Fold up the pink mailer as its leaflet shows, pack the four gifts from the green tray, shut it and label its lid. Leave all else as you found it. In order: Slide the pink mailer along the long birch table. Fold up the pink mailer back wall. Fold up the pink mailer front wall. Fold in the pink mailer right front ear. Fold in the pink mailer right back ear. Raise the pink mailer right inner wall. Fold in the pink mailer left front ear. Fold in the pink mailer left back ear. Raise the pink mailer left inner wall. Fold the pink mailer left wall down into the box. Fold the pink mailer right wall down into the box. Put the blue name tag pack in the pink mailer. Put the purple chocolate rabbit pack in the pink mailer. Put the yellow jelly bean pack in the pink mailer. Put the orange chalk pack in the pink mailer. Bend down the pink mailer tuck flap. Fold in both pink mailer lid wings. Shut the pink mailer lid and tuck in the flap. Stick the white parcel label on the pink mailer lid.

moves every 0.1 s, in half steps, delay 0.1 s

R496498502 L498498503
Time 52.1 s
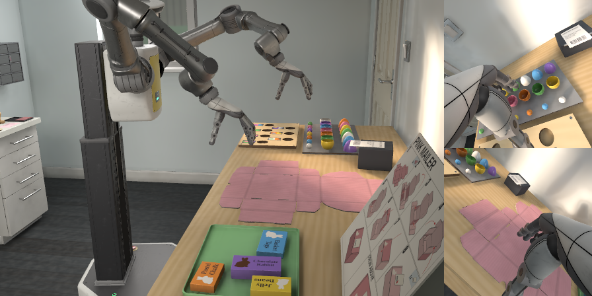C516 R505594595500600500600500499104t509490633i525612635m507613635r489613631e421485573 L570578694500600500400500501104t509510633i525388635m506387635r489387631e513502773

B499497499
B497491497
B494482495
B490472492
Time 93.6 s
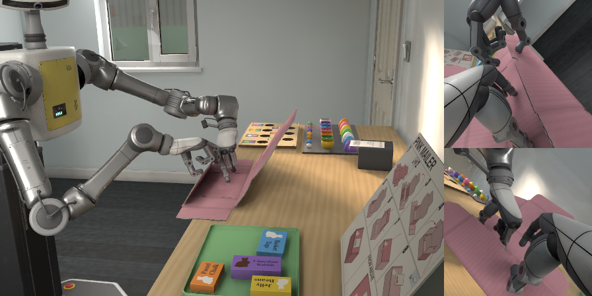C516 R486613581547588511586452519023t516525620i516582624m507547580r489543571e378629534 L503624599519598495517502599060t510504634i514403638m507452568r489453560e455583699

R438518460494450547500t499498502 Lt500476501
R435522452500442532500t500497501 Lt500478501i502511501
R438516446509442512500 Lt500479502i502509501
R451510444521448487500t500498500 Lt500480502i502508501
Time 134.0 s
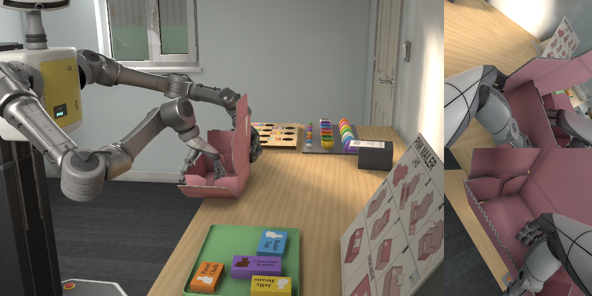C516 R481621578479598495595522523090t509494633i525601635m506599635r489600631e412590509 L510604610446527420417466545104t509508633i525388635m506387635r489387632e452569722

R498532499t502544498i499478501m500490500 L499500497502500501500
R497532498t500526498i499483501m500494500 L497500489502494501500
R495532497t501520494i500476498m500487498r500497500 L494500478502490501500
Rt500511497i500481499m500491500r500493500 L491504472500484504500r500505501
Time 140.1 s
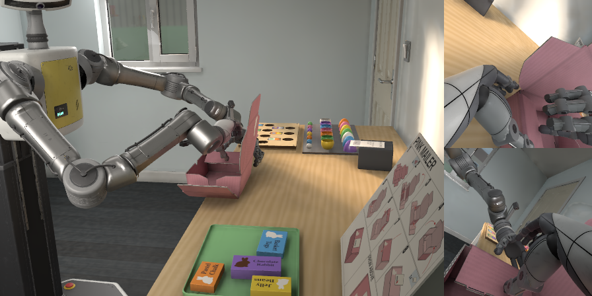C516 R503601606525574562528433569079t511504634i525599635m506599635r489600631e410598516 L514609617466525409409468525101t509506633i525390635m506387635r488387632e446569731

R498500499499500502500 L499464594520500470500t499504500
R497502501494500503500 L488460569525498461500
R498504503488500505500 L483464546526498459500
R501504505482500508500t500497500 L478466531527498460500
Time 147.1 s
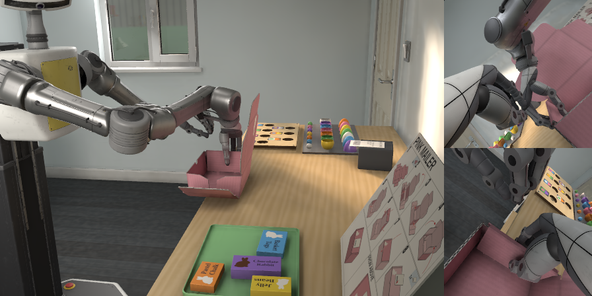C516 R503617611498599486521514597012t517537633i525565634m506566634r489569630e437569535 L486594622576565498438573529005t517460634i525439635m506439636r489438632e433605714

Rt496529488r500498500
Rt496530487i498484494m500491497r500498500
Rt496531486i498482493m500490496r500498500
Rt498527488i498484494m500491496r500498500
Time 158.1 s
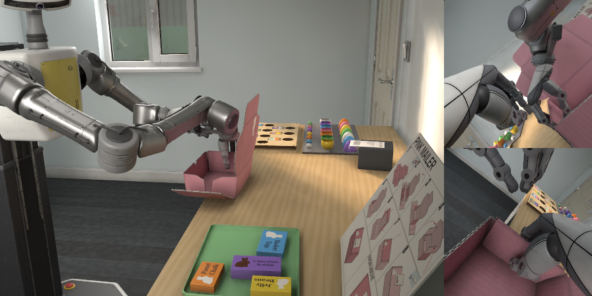C516 R503619611502600509521491597005t517542632i525564633m506564633r489563629e430578528 L486594622576565498438573529005t517460634i525439635m506439636r489438632e433605714

R496498502493500501500t501529486
R499498502493500501500t501529485i497483493m500491497r500498500
R499496502493500501500t501530485i497483493m500491497
R499496502493500501500t501531485i497482493r500498500
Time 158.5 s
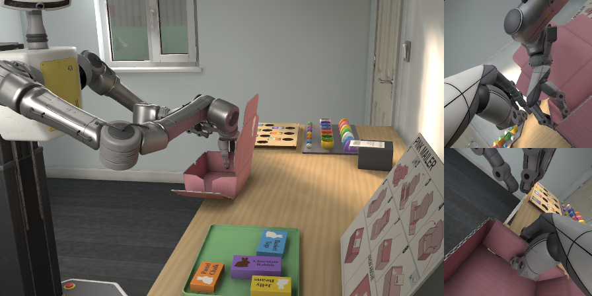C516 R503619611501600505521495598003t517543632i524562633m507562633r489562629e432577529 L486594622576565498438573529005t517460634i525439635m506439636r489438632e433605714

R497496501493500501500t501531484m499491497r500498500
Rt501532484i497482493m499490497r500497500
Rt501533483
Rt501533483i498481492r500497499
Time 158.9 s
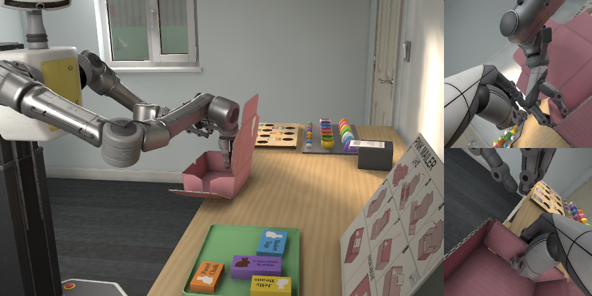C516 R503619611501600502521498598003t517542633i524562634m506561634r489560630e432576530 L486594622576565498438573529005t517460634i525439635m506439636r489438632e433605714

Rt501533483
Rt501533483
R505498499500496500500t500528487i497486494m499493497r500499500 L507504488
R519498495500490500500t499524490i497489496m500494498 L520514470
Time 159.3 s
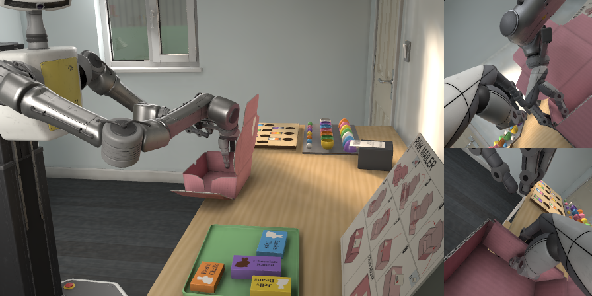C516 R503619611501600502520498598003t517542633i525561634m506561634r489560630e433575530 L486594622576565498438573529005t517460634i525439635m506439636r489438632e433605714

R533498491500486500500t498521491i498490496m500495498 L531524453
R537498491500484500500t497519493i499491497 L536526449500498500500e520504454
R529498494498486499500t497517493i499491497m500496498 L527520460
R513496498498492499500t496516494i499492498m500497499 L512508479
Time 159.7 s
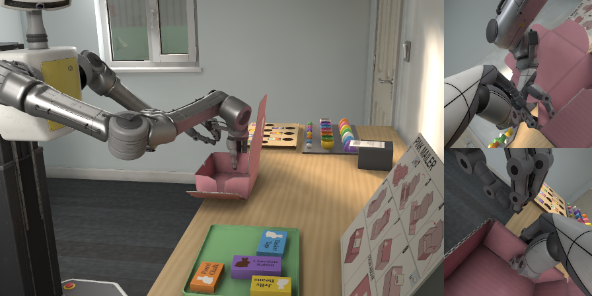C516 R509620610500600502511498599004t517541633i524562634m507561634r489560630e435573535 L492599613576565499437573528005t517460634i525439635m506439636r489438632e435607707

Rt496516494i499493497
R496496500t496515494
Rt496515495
Rt495514495i500494498 L504504498
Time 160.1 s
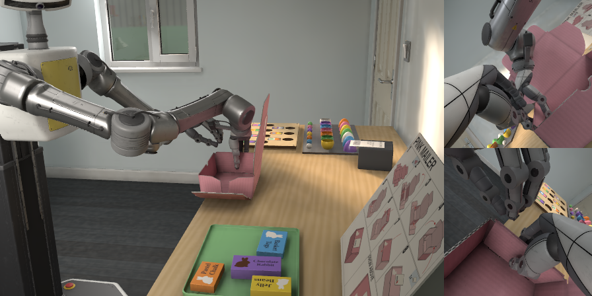C516 R510619609500600502509498600005t517541633i524562634m507561635r489560630e437571538 L493599612576565499438573528005t517460634i525439635m506439636r489438632e436607705

Rt495514495r500500501 L514512496500502500500
Rt495514494m499497499 L516518496
Rt495514494i499493498r500499500 L513520498
Rt495514495r500498499 L505518499
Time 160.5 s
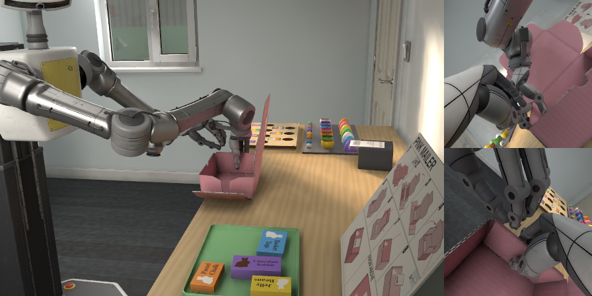C516 R510619609500600502509498600005t517541633i525562634m506561635r489560631e437571538 L496603611576565498438573528005t517460634i525439635m506439636r489438632e436607705

Rt494514495 L501518498
Rt494514495 L498520499
Rt494515495 L500522500t499505501
Rt494515495i499494498 L500524500t498509502e497500505
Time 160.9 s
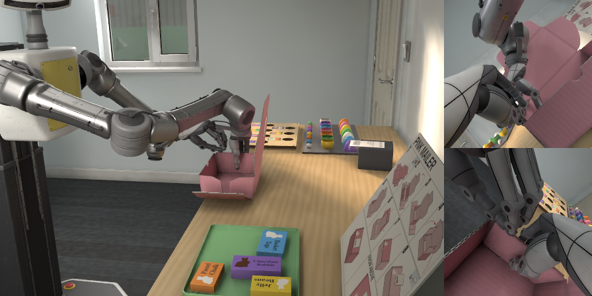C516 R510619609500600501509499600005t517540634i525562635m506561635r489560631e437571538 L496606612576565498438573528000t518451632i525438635m506439636r489438632e434608706

Rt494515494 L501526498t498513504
Rt494515494i499493498m500496499 L501526498t497517505
Rt494515494 Lt496521506
Rt494515494 Lt495525507
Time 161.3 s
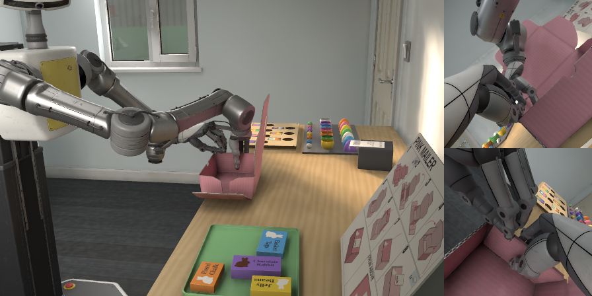C516 R510619609500600502509498600005t517541634i525562635m506561635r489560631e437571538 L496608611576565498438574528000t520446629i525436636m506439636r489438632e434608706

Rt494515495 Lt495529508
Rt494515494 Lt494532508
Rt494515494 L503522502t494535508
Rt494515494 L503528502t493537507
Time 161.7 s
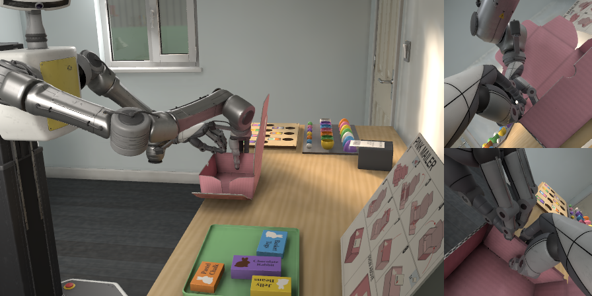C516 R510619609500600502509498600005t517541634i525562635m506561635r489560631e437571538 L496607611576564498439574528000t519447630i525436636m506439636r489438632e434608706

Rt494515494 L503532502t493540507
Rt494515494 L503532502t492543507
Rt494515494 Lt492547507
Rt494515494 Lt492548507
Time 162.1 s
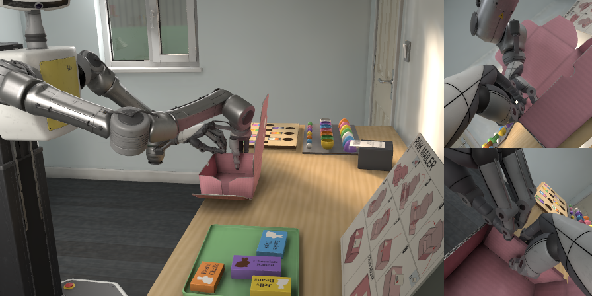C516 R510619609501600502509498600005t517541634i525562635m506561635r489560631e437571538 L496608611577564497439574528000t520446630i525436636m506439636r489438632e434608706

Rt494515494 L503530502502500504500
Rt494515494
Rt494515494i499494498 L503532502
Rt494515494 L503536502
Rt494515494r500498499
